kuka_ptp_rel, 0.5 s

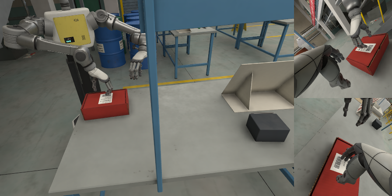R joints 87 32 -92 89 88 -50 16, 662 27 922, -16 -22 -96, 48 84 -27, 59, tips 13 14 134, 26 88 136, 7 92 136, -11 87 131. L joints 38 55 -31 104 76 -52 -10, 698 243 972, 17 -20 -97, -63 73 -26, 75, tips 11 -5 134, 25 -96 135, 6 -96 135, -11 -97 132. Torso joints 744. Base. Camera 1591 -94 1409, -77 34 -54, 45 89 -8

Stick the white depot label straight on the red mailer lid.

R: PTP_REL {A1 -2.78, A2 -6.38, A3 2.98, A4 -18.91, A5 6.63, A6 -2.32, A7 -15.87}
R: GRIP(56.9)
R: SET_index({index_x -1.1, index_y -1.1, index_z 0.0})
R: SET_middle({middle_x 0.1, middle_y -4.3, middle_z -1.0})
L: PTP_REL {A1 -0.08, A2 0.08, A3 0.03, A4 0.27, A5 -0.15, A6 0.01, A7 0.20}
